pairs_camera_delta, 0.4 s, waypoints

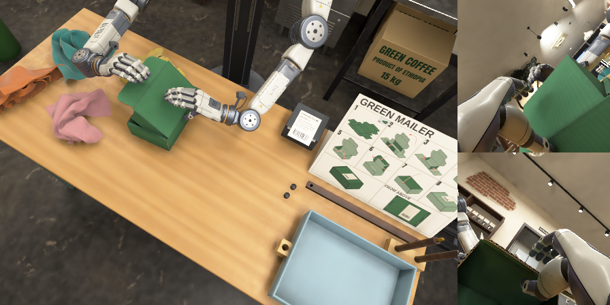R -253 -222 875, 82 55 14, 35 -29 -89, 41, tips 15 19 124, 21 74 126, 4 75 125, -13 75 122, -28 77 109. L -157 -147 911, -92 13 36, 37 57 74, 96, tips 15 9 124, 21 -104 124, 4 -104 125, -13 -104 122, -28 -103 103. Base. Camera 884, 7 -43 -90

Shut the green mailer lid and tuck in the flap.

R: position x=-6 y=-3 z=+2 rotation rx=-0.2 ry=+0.7 rz=-0.3 grip=-16 thumb thumb_x=+1 thumb_y=+9 thumb_z=-1 index index_x=+0 index_y=-7 index_z=-1 middle middle_x=+0 middle_y=-4 middle_z=-1 ring ring_x=+0 ring_y=-6 ring_z=+0 little little_x=+0 little_y=-5 little_z=+0 | L: position x=+0 y=+0 z=+0 grip=-1 thumb thumb_x=+0 thumb_y=+1 thumb_z=+0 index index_x=+0 index_y=+0 index_z=+0 middle middle_x=+0 middle_y=+0 middle_z=+0 ring ring_x=+0 ring_y=+0 ring_z=+0 little little_x=+0 little_y=-1 little_z=+0 | base forward=+0 left=+0 turn_left=+0.0
